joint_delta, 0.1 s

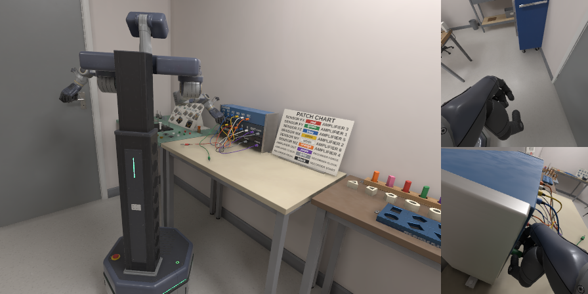R joints -17 74 79 37 -115 -87 127, 603 -368 113, 23 -28 -93, -72 -70 3, 3, tips 15 34 105, 18 60 108, 7 45 62, -11 44 55, -23 42 51. L joints 4 103 97 85 57 55 -100, 352 635 247, 34 28 -90, 85 -49 17, 11, tips 17 -28 107, 17 -66 107, 6 -43 74, -10 -41 66, -22 -39 59. Torso joints 609. Base. Camera -1150 -421 496, 95 3 -30, 5 -100 6

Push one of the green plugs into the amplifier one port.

R464520518556478497473505t501495501i500504499m500499502r500500501l501499501 L502502501500501499497500t500500500i500500500m500500501r500500499l500501500 B500500500
